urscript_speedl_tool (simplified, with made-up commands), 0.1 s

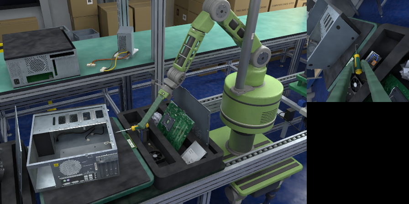R -55 922 1231, -56 75 -36, 15 51 84, 28. Camera 1846, 0 53 85, 100 0 0

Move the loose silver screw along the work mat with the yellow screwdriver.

speedl(in_tool([0.001, -0.002, -0.009, 0.02, -0.02, -0.03]), a=5)
rq_move(255)
